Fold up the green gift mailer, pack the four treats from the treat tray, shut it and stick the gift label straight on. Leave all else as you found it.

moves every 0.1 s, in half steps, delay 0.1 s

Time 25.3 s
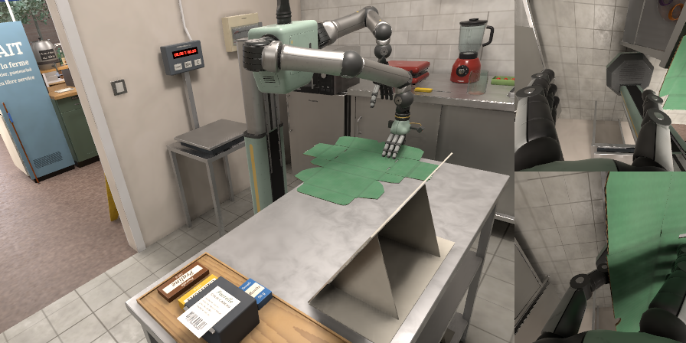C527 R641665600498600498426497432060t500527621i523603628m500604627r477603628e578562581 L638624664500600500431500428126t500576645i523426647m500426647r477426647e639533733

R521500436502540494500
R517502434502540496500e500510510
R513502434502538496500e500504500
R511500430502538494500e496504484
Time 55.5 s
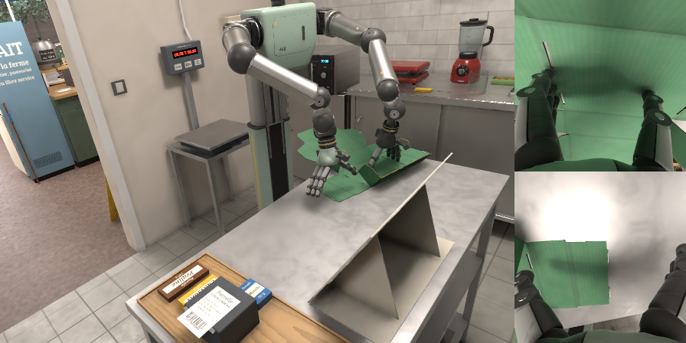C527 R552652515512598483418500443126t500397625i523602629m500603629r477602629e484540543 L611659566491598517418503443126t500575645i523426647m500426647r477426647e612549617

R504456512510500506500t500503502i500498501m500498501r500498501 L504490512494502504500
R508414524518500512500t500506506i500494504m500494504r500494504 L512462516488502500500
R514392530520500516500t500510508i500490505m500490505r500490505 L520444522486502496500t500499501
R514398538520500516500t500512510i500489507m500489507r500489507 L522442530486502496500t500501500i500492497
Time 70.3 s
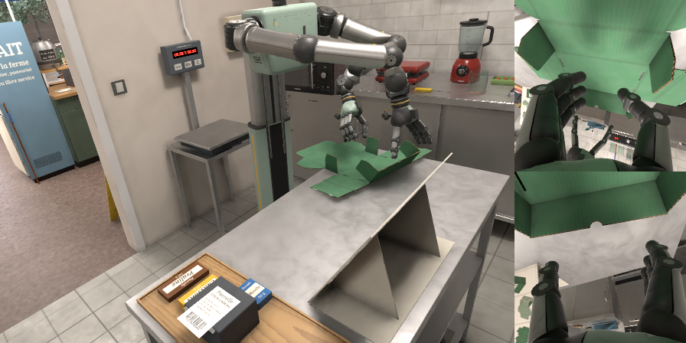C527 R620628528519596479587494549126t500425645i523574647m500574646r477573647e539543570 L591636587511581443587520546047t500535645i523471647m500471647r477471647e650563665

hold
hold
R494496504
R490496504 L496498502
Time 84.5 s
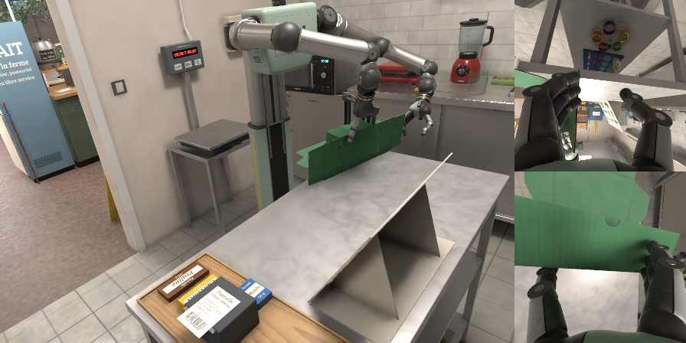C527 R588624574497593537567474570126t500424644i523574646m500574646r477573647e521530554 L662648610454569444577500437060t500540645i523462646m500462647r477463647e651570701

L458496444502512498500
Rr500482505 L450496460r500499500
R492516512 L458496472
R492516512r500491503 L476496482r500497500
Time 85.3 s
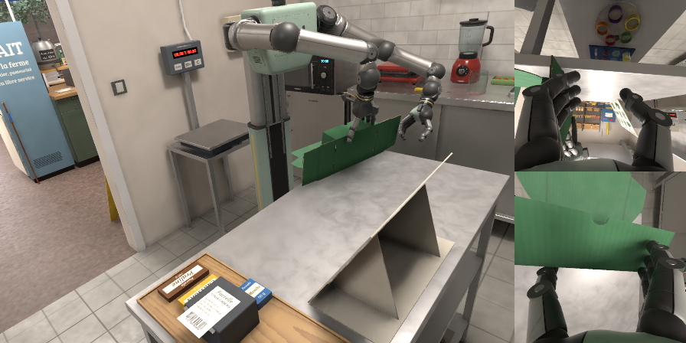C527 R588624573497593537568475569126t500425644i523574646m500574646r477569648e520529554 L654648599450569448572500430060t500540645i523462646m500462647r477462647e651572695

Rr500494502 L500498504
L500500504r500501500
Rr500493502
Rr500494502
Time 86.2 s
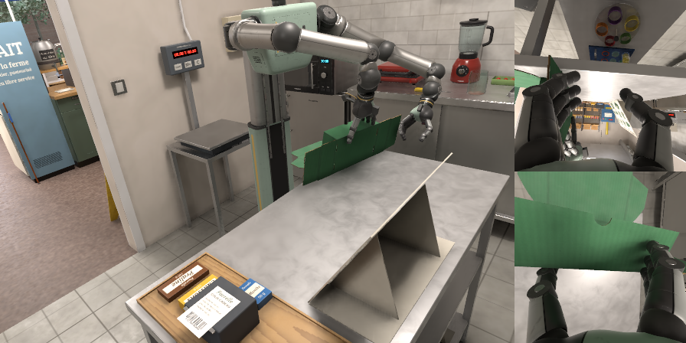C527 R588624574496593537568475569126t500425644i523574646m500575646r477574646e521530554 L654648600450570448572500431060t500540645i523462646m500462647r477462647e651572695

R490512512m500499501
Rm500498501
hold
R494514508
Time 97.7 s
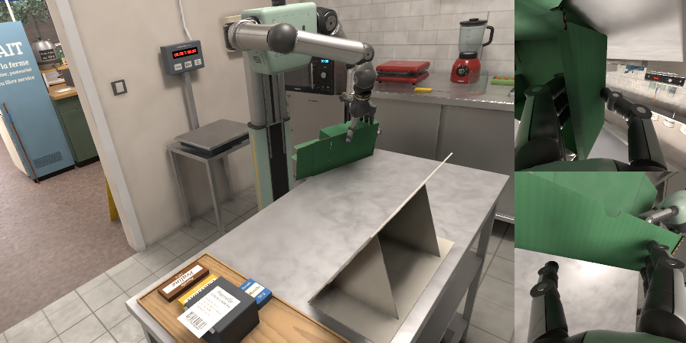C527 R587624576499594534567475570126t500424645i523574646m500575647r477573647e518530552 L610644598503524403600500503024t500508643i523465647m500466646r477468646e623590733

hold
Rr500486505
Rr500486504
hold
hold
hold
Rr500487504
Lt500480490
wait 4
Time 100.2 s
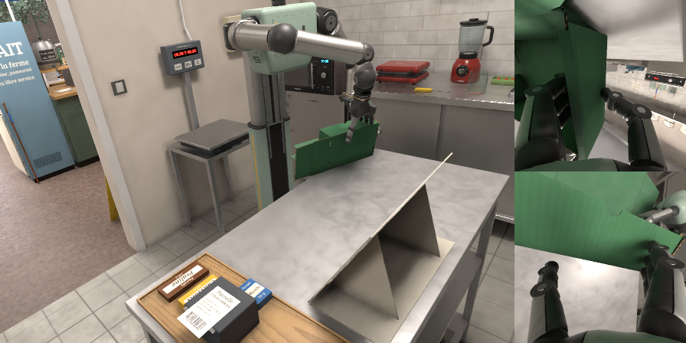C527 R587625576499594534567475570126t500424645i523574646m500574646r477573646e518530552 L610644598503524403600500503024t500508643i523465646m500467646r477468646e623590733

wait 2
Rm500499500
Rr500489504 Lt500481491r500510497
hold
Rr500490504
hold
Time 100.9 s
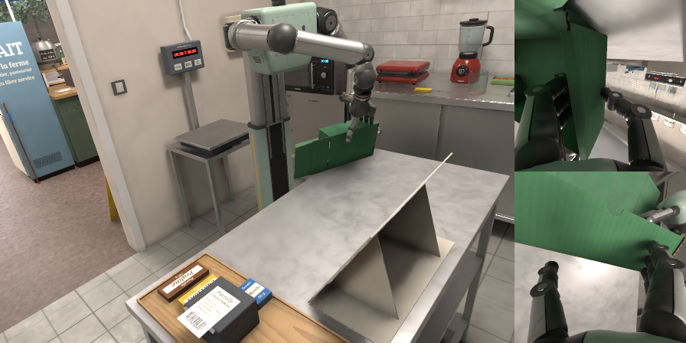C527 R587625576499594534567475570126t500424645i523574646m500574646r477573646e518530552 L610644598503524403600500503024t500509643i523466646m500467646r477468646e623590733

hold
Rr500490504
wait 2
R494510510492500506500m500498501 L494500504496504498500
R492510516490500506500 L492502506494502496500
R490510518490500506500 L492502508492500494500
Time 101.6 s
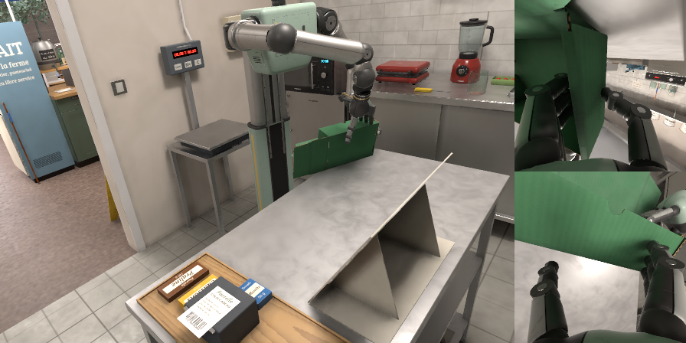C527 R586624576500595533567476570126t500424645i523574646m500574646r477573647e517530552 L610644598503522402600500503024t500509643i523466646m500467646r477468646e623590733

R490510518490500504500 L492502508490500494500
R492510518490500504500m500499501r500491504 L492502508490500494500
R492510518490500506500 L492502508490500494500
R490510520490498506500 L492504508490500494500
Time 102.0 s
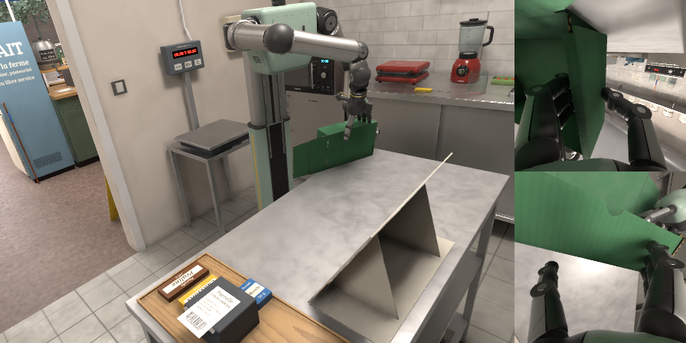C527 R585624579502596528567478570126t500424645i523574646m500573647r477573647e514530551 L609644600506514401600496505024t500509644i523467646m500468646r477470646e619593734

R488512522490498506500 L492504508492502494500i500516496m500512497r500507499
R490514520492496506500r500493503 L494506508492502496500
Rr500493502
hold
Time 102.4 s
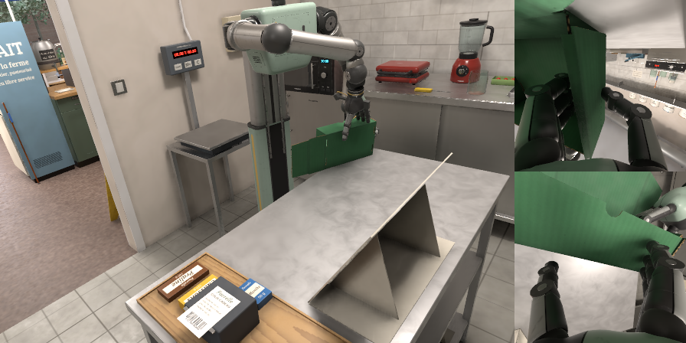C527 R584623580504597525568479570126t500424645i523574646m500573647r477572648e513529550 L609644600506513401600494505023t500509644i523467646m500468646r477470646e618593734

Rr500494502
hold
Rm500500499r500495502
Lt500484493i500512498m500509498r500505499
Rr500495502 L496504506500500502500t500495498i500504500m500503500r500502500
Rm500501500r500496502 L496504506506500504500t500501500i500499500m500499500r500499500
L498500502508500504500
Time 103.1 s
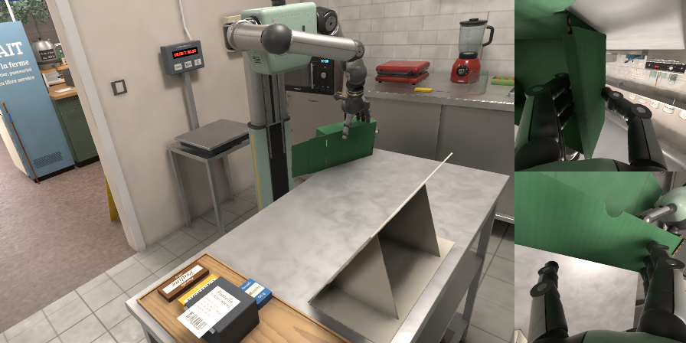C527 R584624580504597525568479571126t500424645i523574646m500574646r477572647e513530550 L609644601506516401600496505025t500510644i523466646m500468646r477469646e619592735

L498498500510500504500i500499500m500499500r500499500
Rr500496502 L494496502508492504500t500500499i500499500r500499500
L490496502504484504500t500501500m500498500r500499500
Rm500499501 L486496504502480502500i500499500r500499500
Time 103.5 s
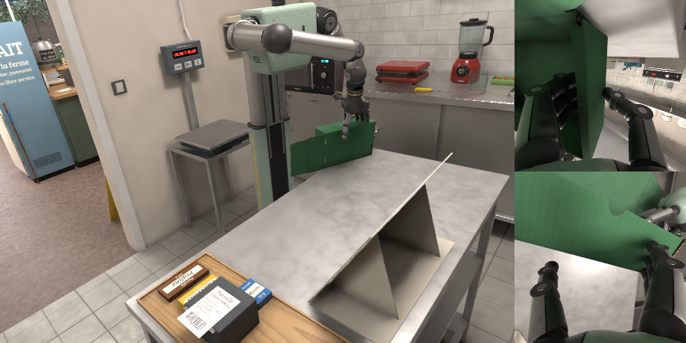C527 R584624581503597525567479571126t500424645i523574646m500575646r477574647e513529550 L608644601510522403600498509029t500513645i523465646m500466646r477467646e618592736

Rm500498501 L484496504502480502500t500498499i500500499m500499500
L484496506502480502500i500501500
Rm500497501 L486496506502480502500t500494498i500502500m500501500
Rr500494502 L488496504500488502500t500493497i500502500m500502500r500502500
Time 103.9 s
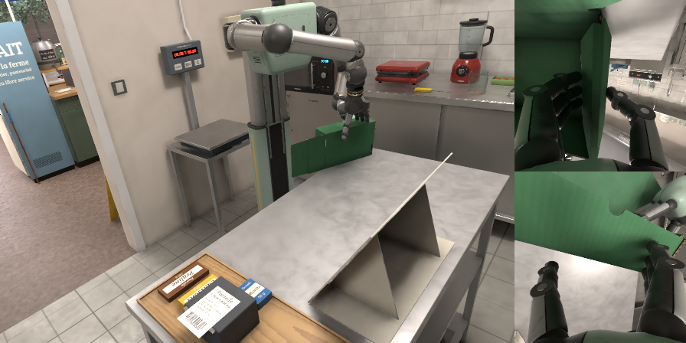C527 R584624581503597525566479572126t500424645i523574646m500575646r477575646e514529550 L606644602523524406597499524034t500517646i523465646m500465646r477466646e609597737

L492498502t500492497i500503500m500503500
Lt500490496i500503500m500504500
Rm500497501 Lt500489496i500503500
Lt500488495i500503500r500502499
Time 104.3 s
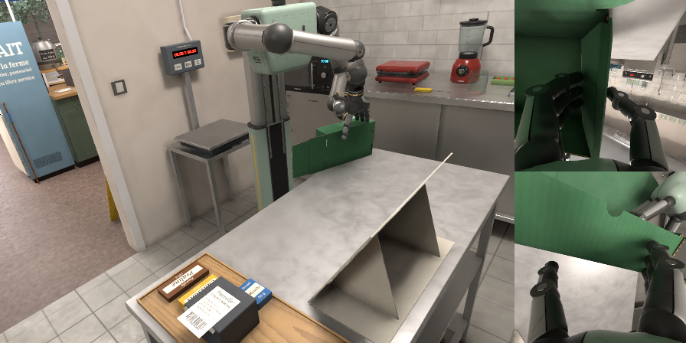C527 R584624581503597526566479572126t500424645i523574646m500575646r477575646e514529550 L605644602527524407596500528033t500518646i523468646m500467646r477466646e607598737

Rr500494503 Lt500487495m500503499r500502499
Lt500487494i500502500
Lt500486494i500502500
Rr500493503 Lt500486494i500502500r500501500
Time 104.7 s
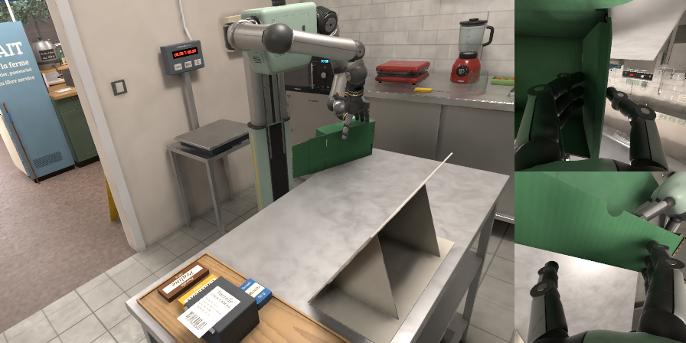C527 R584624581503597526566479572126t500424645i523574646m500575646r477575646e514529550 L606644602527524407596500528030t500516645i523470646m500469646r477467645e607598737

Lt500486494m500502500
Rm500497501 Lt500485494i500503500r500500501
R496512508
R492514510494500506500 Lt500485494
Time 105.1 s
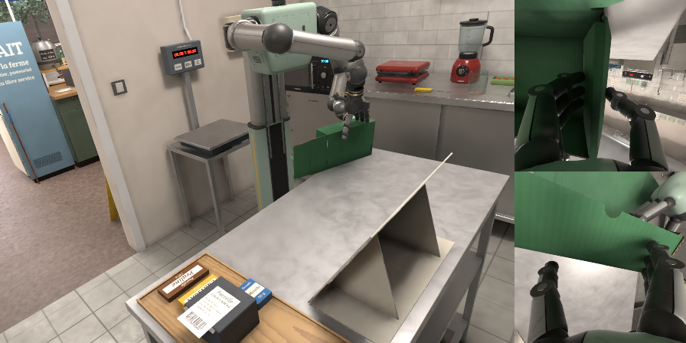C527 R584624581503597526566479572126t500424645i523574646m500574647r477574646e514529550 L606644603527524407596500528028t500515644i523470646m500469646r477468646e607598737

R490514512 Lt500485494
R490514512492500506500 Lr500501500
R490514512 Lt500485494i500503499r500502500
R490514512r500492503 Lr500503500
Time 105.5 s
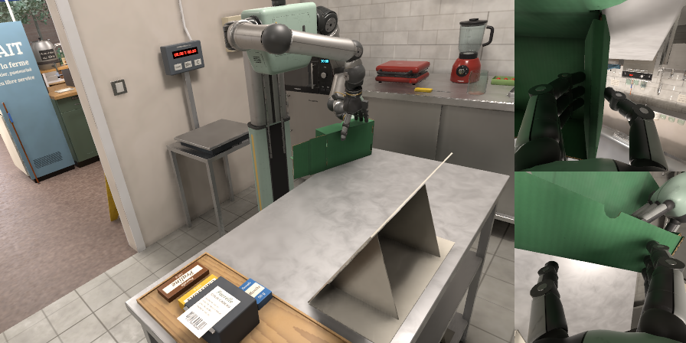C527 R583624583504597524566479572126t500424645i523574646m500574647r477575646e512530550 L606644603527524407596500528026t500513644i523470646m500469646r477468646e607598737

R492514510494500508500 Lt500486494
hold
Lt500487494
R494514506496498508500 Lm500499500r500502499
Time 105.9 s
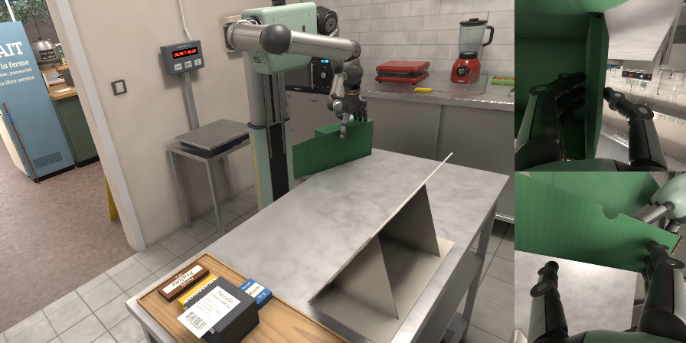C527 R583624584505597523567480572126t500424645i523574646m500574647r477574646e512530549 L606644603527524407596500528024t500512644i523471646m500470646r477469646e607598737

Rm500498501
hold
Rr500492503 Lm500501500
R494514506498498510500m500499500 Lt500488494
R494514508500498512500 Lm500502500
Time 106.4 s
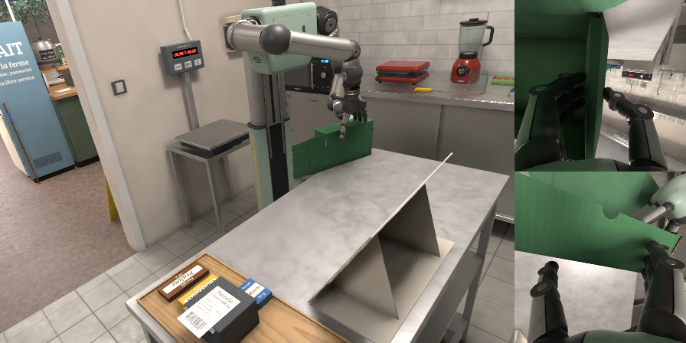C527 R582624584505597524567479572126t500424645i523574646m500573647r477574646e512530549 L606644603527524407596500528024t500511644i523471646m500470646r477470646e607598737

Lm500502500
Lt500489495r500502500
Rm500501500
Li500501500m500502500
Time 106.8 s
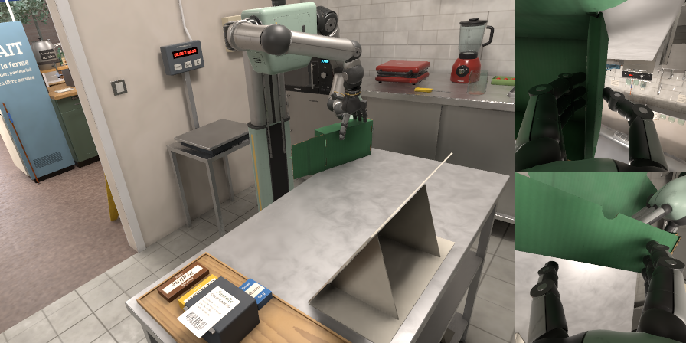C527 R582624584504597526567479571126t500424645i523574646m500573647r477574646e512530550 L606644603527524407596500528022t500511643i523472645m500471646r477470646e607598737

Lt500490496
hold
Lt500497500i500500501m500499501r500499501
L496494496t500502501i500503501
L502494498t500503501r500499501
L508496496t500498499i500501500m500502500r500501500
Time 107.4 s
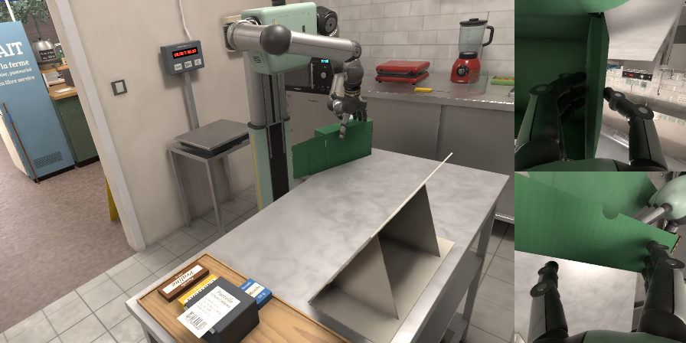C527 R582624584504597525567479571126t500424645i523574646m500574647r477575646e512530550 L606644603527524407596500528026t500513644i523472647m500470647r477469646e608597737

R496516506r500491504 L510498498t500485493i500506498m500508498r500508498
L510500500t500475487i500512497m500514496r500514497
Rr500489505 L508500502t500474485i500515496m500516496r500515496
Rr500488505 Lt500480488m500511497
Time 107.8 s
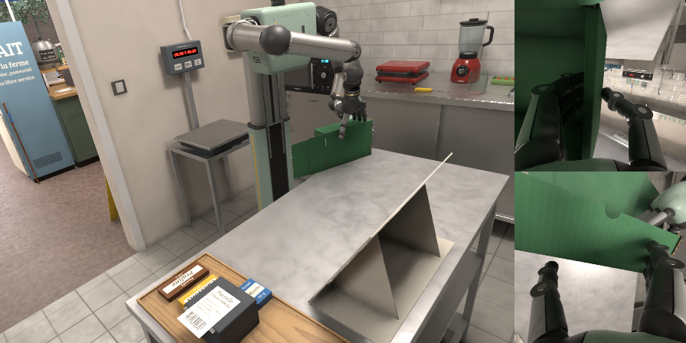C527 R582624584503597526567479572126t500424645i523574646m500575646r477576646e512530550 L608644603527524407596500528009t500504641i523478645m500478645r477478645e609597737

Rr500488505 L496498504t500482490i500512497m500510498r500509498
Rr500487505
hold
Rr500487505 Lt500481489i500513496m500510497r500509497
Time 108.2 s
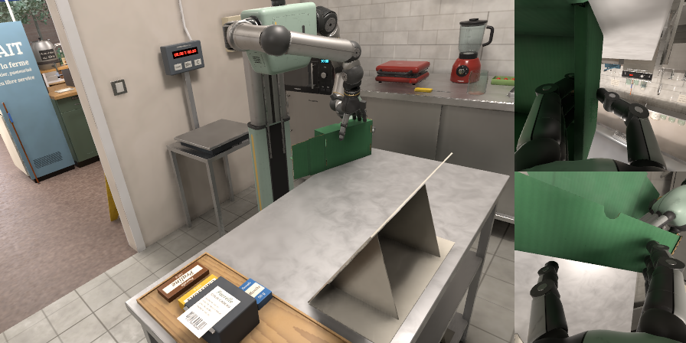C527 R582624584504597526566478572126t500424645i523574646m500575646r477576646e512530550 L609644603527524407596500528004t500502641i523480645m500481645r477481644e609597737

Rr500486505 Lm500511497
Li500514496r500510497
Rr500486505
Rr500486505
Rr500485505
L496498502500498500500t500482490m500510497r500509497
L496498500500490500500t500486493i500510496m500507497r500507497
Rr500485505 L496498500500480500500t500489495i500509497m500506498r500505498
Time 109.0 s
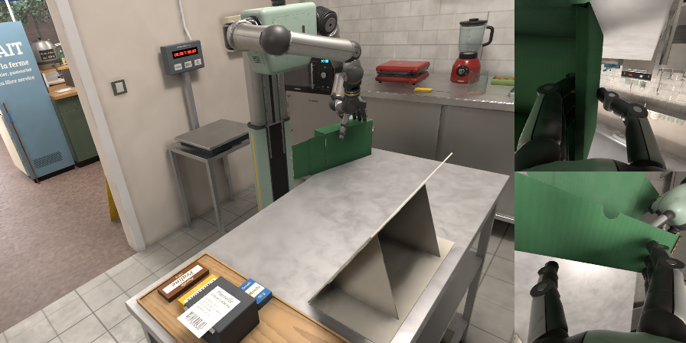C527 R582624584504597526566478572126t500424645i523574646m500574647r477575646e512530550 L608643603530524408595500531004t500502642i523480646m500481645r477482645e607598737

L496498498500474498500t500491496i500508498m500505499
Rr500485505 L496498496500472498500t500492496i500506498m500504499r500504498
L498498496500482500500t500493497r500504499
Lt500493497i500504499m500503500
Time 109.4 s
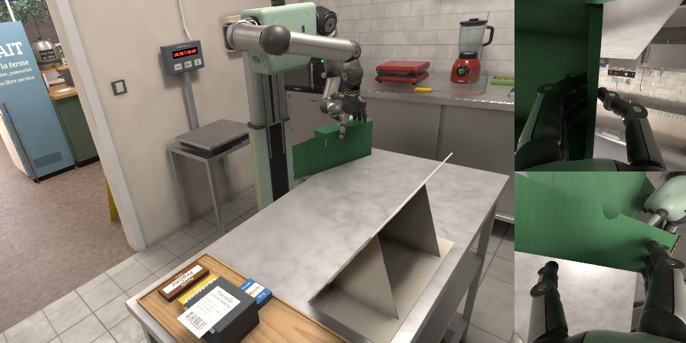C527 R582624584504597526566478571126t500424645i523574646m500574647r477575646e512530550 L608643603544524414589500546005t500503643i523481645m500481645r477481645e597603735

Lt500493497m500502500r500503499
Li500503499
Lt500492497i500504499m500503499r500505499
hold
Rr500484505 L502498498500498500500t500493497r500504499
L500500498500490500500m500502500
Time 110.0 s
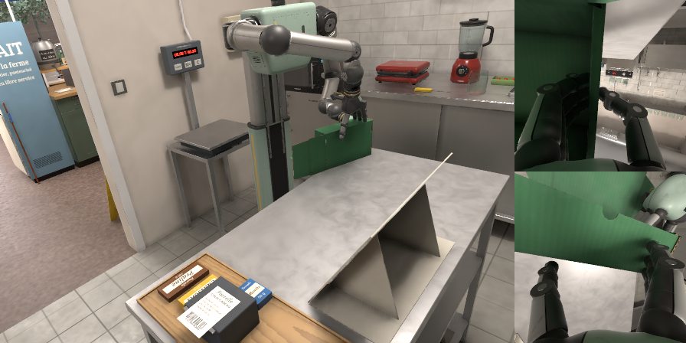C527 R582624584504597526567478571126t500424645i523574646m500574647r477575646e512530550 L608643603545525414589500546005t500503643i523481645m500481646r477481645e595604734

L500500498498482500500t500494498
L500498498500480500500
L500498498500480500500
L502500498500486500500r500505499
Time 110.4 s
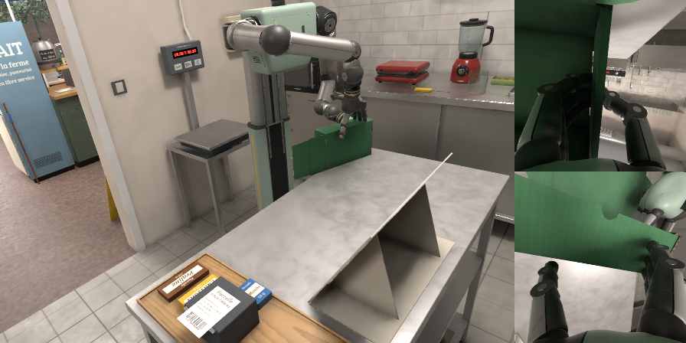C527 R582624584504597526567478571126t500424645i523574646m500574647r477574646e512530550 L608643604555525420583500556006t500504644i523481645m500480646r477480645e585608731

hold
hold
L502498502t500494498i500502500m500502500
Lt500498499i500501500m500501500r500502500
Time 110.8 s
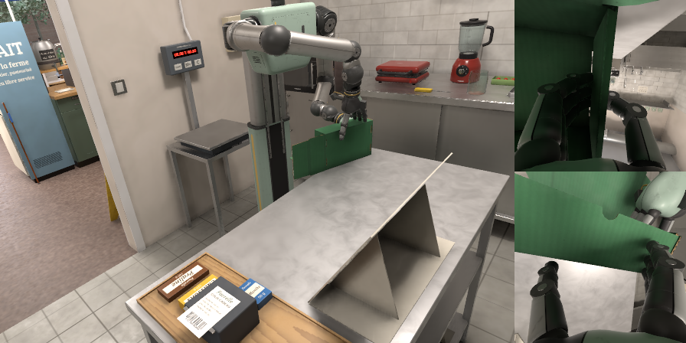C527 R582624584504597526567478571126t500424645i523574646m500574646r477575646e512530550 L607643604558525422580500560006t500504644i523482645m500480646r477480645e583608730

L502500504t500501500i500500499m500500499r500500499
Rr500483506 L500498506i500499500m500499500r500499500
L494494506498504498500t500501500
L486492506496510498500t500501500i500499500m500499500r500499500
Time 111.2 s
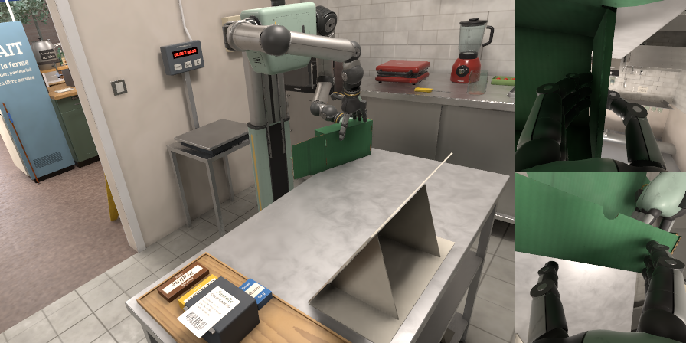C527 R582624584504597526566478572126t500424645i523574646m500574646r477575646e512530550 L607643604558524422580500559009t500505645i523480645m500479646r477478645e584608731

L482490506496514498500t500503500i500497500m500497500r500498500
Rr500482506 L482486506496516498500t500507499i500493500m500493500r500493500
L482480508496514498500t500513498i500491501m500490500r500489501
L486474508494510498500t500516497m500493500r500488501
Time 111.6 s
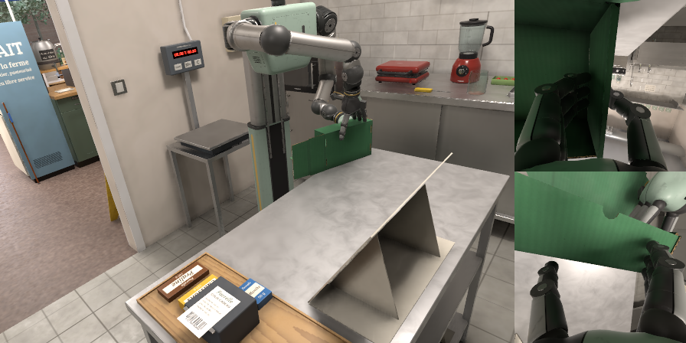C527 R582624584504597526566478572126t500424645i523574646m500574647r477575646e512530550 L604641605551522417585500552020t500513646i523477646m500476646r477475646e588606734

L492472508494508498500t500514497m500497500r500491501
L498472506496508498500t500510498i500499500r500494500
Rr500482506 L500482504t500501500i500503500r500503500
Lt500498501i500505500r500509500
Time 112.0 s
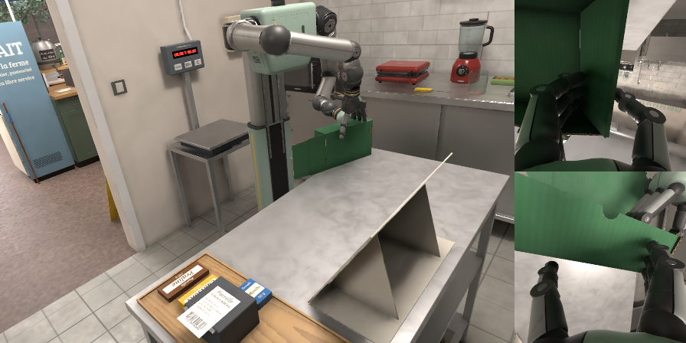C527 R582624584504597526566478572126t500424645i523574646m500574647r477575646e512530550 L602635606545518412589500546043t500529643i523471646m500468647r477462647e593602738

Lt500498501r500512500
Lt500497501i500499500r500504500
Lt500497499i500502499m500503499
L502498502t500497499
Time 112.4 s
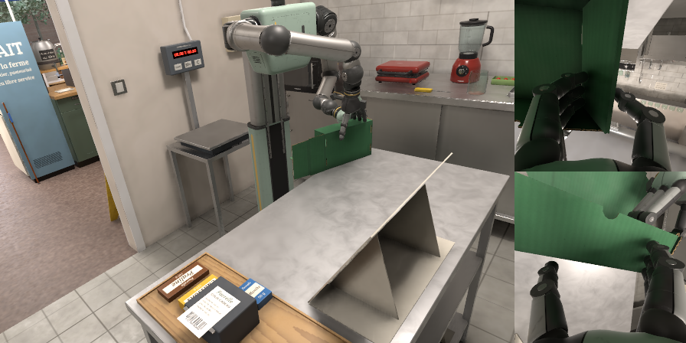C527 R582624584504597526566478572126t500424645i523574646m500574647r477575646e512530550 L602635606545518412589500546040t500527644i523474647m500469647r477469647e593602738

Rr500481505 L502494502t500496499i500504499m500504499r500503499
Li500503500m500503500
L502494500i500503500
L500496500498500500500t500498500i500503500
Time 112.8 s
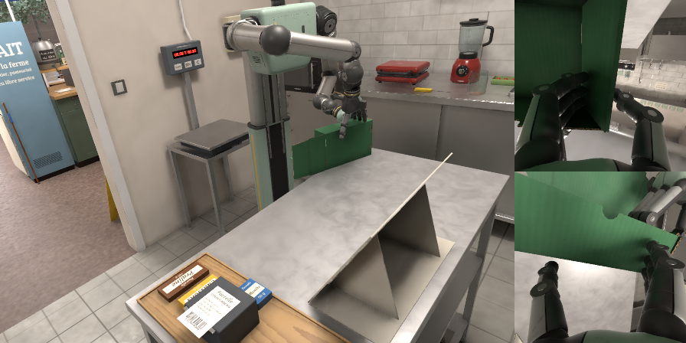C527 R582624584504596526566478572126t500424645i523574646m500574647r477574646e512530550 L602634606545518413589500546033t500523643i523475646m500472646r477470646e593602738

Rr500481506 Li500503500m500502500r500503500
Lt500498500i500503500
Lm500502500r500503500
Lt500497500i500504500m500503500
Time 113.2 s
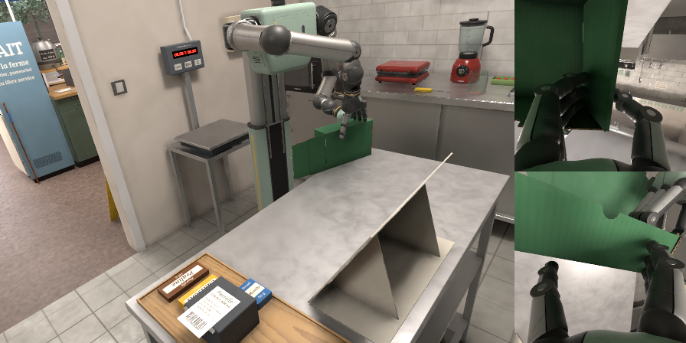C527 R582624584504597526566478572126t500424645i523574646m500574646r477574646e512530550 L602634606545517412589500546031t500522644i523477646m500474646r477471646e593602738

Lt500495499i500504499m500503500r500503500
Lt500494499i500505499m500503500r500504500
Lt500493498i500505498m500504499r500505499
L500500500t500493498i500506499m500504499
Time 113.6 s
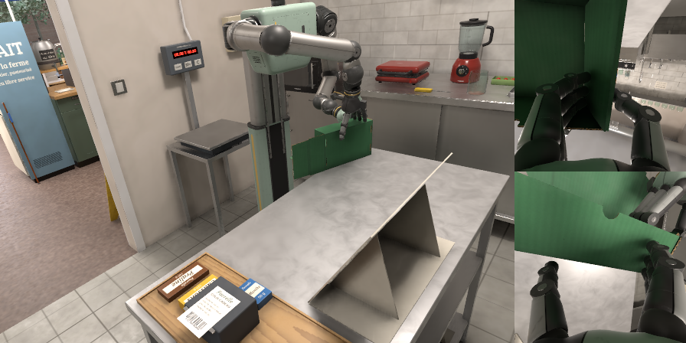C527 R582624584504597526566478571126t500424645i523574646m500574646r477574646e512530550 L602634606545517412589500546027t500520644i523479646m500476646r477473646e593602738

Rm500499500r500481507 Lt500493498m500504499r500504499
Lt500497499i500502500m500501500r500501500
Lt500499500r500499501
R496516504r500481506 L498498500t500501501i500501500m500498501r500497501
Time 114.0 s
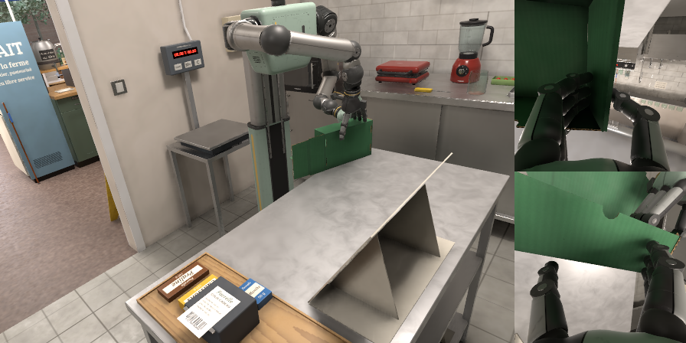C527 R582624584504596526566478571126t500424645i523574646m500574646r477574647e512530550 L602634606545517412589500546023t500519643i523481646m500479645r477476646e593602738

L498496500m500499501r500498501
L500494500i500500501
Rm500501500 Lm500499500
Lt500500499
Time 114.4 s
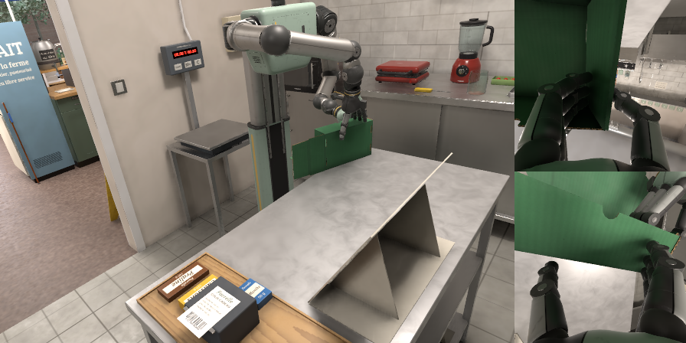C527 R582624584504596526566478571126t500424645i523574646m500573647r477574647e512530550 L602633606545517412589500546027t500521645i523480647m500477646r477474647e593602738

Rr500482505 Li500500499
hold
L500498500t500500501
Rr500482505 Li500501500r500499500
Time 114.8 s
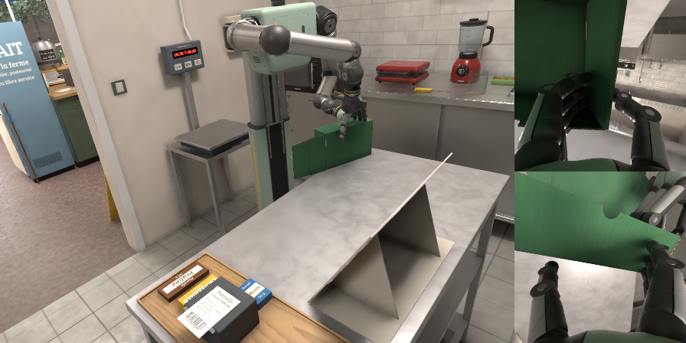C527 R582624584504596526566478571126t500424645i523574646m500575646r477574647e512530550 L602633606545517412589500546028t500522644i523479647m500476646r477474647e593602738

L500498500
Rm500499500 L500496500
L500494500
L500494500
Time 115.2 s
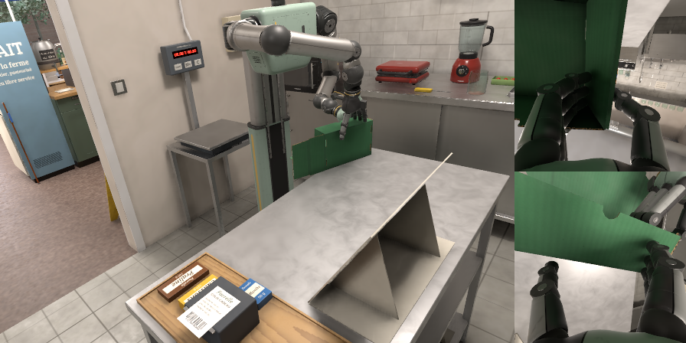C527 R582624584504596526566478571126t500424645i523574646m500575646r477574647e512530550 L602633606545517412589500546028t500522645i523479647m500476646r477474647e593602738

hold
Rm500499501
hold
Rr500483505
Rm500498501
L500500500
L502512498502506502500
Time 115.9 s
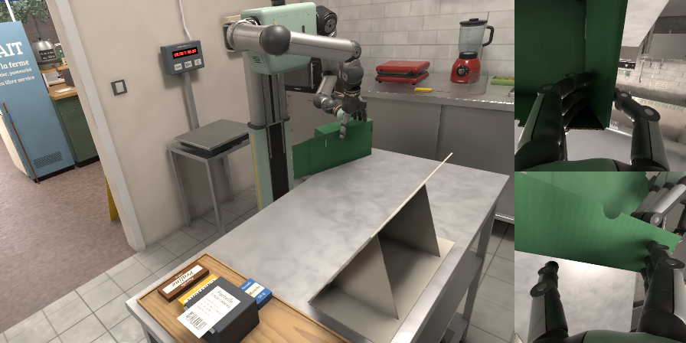C527 R582624584504596526566478571126t500424645i523574646m500575647r477574647e512530550 L602632606545517412589500546028t500522645i523479647m500476646r477474647e593602738

L506526494506512502500
L508534492506516502500i500501500
L508534490506518502500
L508534488506520502500
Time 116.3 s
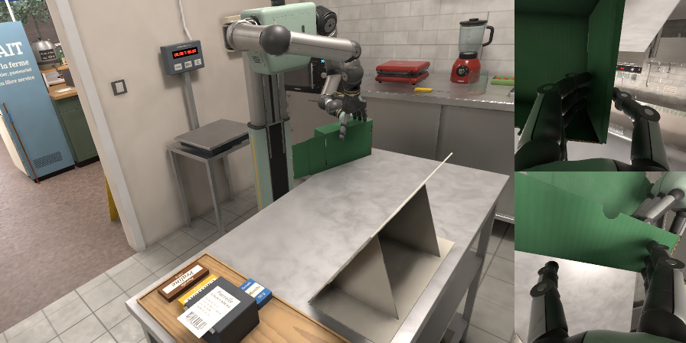C527 R582624584504596526566478572126t500424645i523574646m500574647r477574646e512530550 L603638605537520409593500537028t500522645i523479647m500476646r477473647e598601738

L510530488506520502500t500500499
Rm500498500 L508520494504514502500
hold
Rr500483505
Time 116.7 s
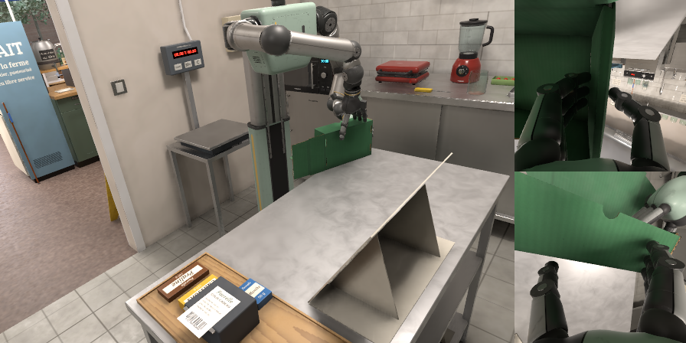C527 R582624584504596526566478572126t500424645i523574646m500574646r477574646e512530550 L605643602525524406596500526028t500522645i523478647m500476646r477473647e608598737

Lt500503500i500499499m500501500r500504499
Lt500499500i500501499r500502499
Lt500496501m500504501r500505500
Rm500499501r500483506 L502500502t500496500i500501500m500499500r500504500
